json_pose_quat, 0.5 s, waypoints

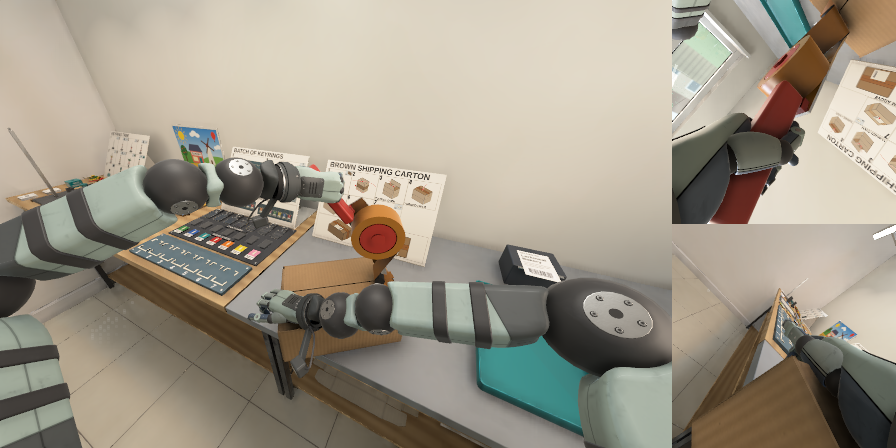R 410 229 53, 12 35 -93, 30 88 37, 0, tips 53 81 67, 19 68 88, 4 71 93, -12 63 87. L 567 137 329, 99 -7 -14, 8 99 14, 0, tips 43 -55 84, 16 -36 100, 5 -21 67, -5 -18 64. Base. Head 15 31. Camera 139 24 496, 83 22 -51, 26 -97 0
{"right": {"position": [0.410, 0.229, 0.053], "rotation": [0.029, 0.160, 0.969, 0.188], "gripper": 0.000, "thumb": [0.053, 0.081, 0.067], "index": [0.019, 0.068, 0.088], "middle": [0.004, 0.071, 0.093], "ring": [-0.012, 0.063, 0.087]}, "left": {"position": [0.567, 0.137, 0.329], "rotation": [0.654, 0.077, 0.753, 0.024], "gripper": 0.000, "thumb": [0.043, -0.055, 0.084], "index": [0.016, -0.036, 0.100], "middle": [0.005, -0.021, 0.067], "ring": [-0.005, -0.018, 0.064]}, "base": [0.000, 0.000, 0.000], "head": [0.260, 0.538]}

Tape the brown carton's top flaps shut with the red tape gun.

{"right": {"position": [0.409, 0.227, 0.039], "rotation": [0.030, 0.156, 0.970, 0.184], "thumb": [0.055, 0.080, 0.067], "index": [0.020, 0.068, 0.088], "middle": [0.004, 0.071, 0.094], "ring": [-0.011, 0.064, 0.089]}, "left": {"position": [0.568, 0.137, 0.322], "rotation": [0.647, 0.093, 0.756, 0.037], "thumb": [0.041, -0.064, 0.076], "index": [0.016, -0.033, 0.099], "middle": [0.005, -0.021, 0.062], "ring": [-0.004, -0.018, 0.059]}, "base": [0.000, 0.000, 0.001], "head": [0.257, 0.540]}
